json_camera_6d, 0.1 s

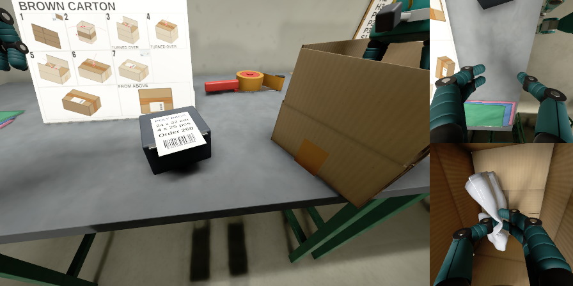R 296 -80 273, 9 86 50, -44 -42 79, 0, tips 0 -11 144, 12 3 146, -12 3 146. L -284 -94 180, -1 76 65, 13 64 -76, 55, tips 0 37 145, 12 -35 146, -12 -36 146. Base. Head -7 40. Camera 236, 0 -76 -65
{"right": {"position": [0.296, -0.080, 0.273], "rotation": [-0.891, 0.297, -0.343, -0.444, -0.418, 0.793], "gripper": 0.000, "thumb": [0.000, -0.011, 0.144], "index": [0.012, 0.003, 0.146], "middle": [-0.012, 0.003, 0.146]}, "left": {"position": [-0.284, -0.094, 0.180], "rotation": [0.992, -0.075, 0.103, 0.127, 0.642, -0.756], "gripper": 0.055, "thumb": [0.000, 0.037, 0.145], "index": [0.012, -0.035, 0.146], "middle": [-0.012, -0.036, 0.146]}, "base": [0.000, 0.000, 0.000], "head": [-0.124, 0.705]}

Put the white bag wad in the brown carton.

{"right": {"position": [0.293, -0.072, 0.289], "rotation": [-0.892, 0.299, -0.340, -0.443, -0.419, 0.792], "gripper": 0.000, "thumb": [0.000, 0.011, 0.132], "index": [0.012, -0.016, 0.135], "middle": [-0.012, -0.016, 0.135]}, "left": {"position": [-0.284, -0.094, 0.180], "rotation": [0.992, -0.075, 0.103, 0.127, 0.642, -0.756], "gripper": 0.056, "thumb": [0.000, 0.037, 0.145], "index": [0.012, -0.036, 0.146], "middle": [-0.012, -0.036, 0.146]}, "base": [0.000, 0.000, 0.000], "head": [-0.122, 0.703]}
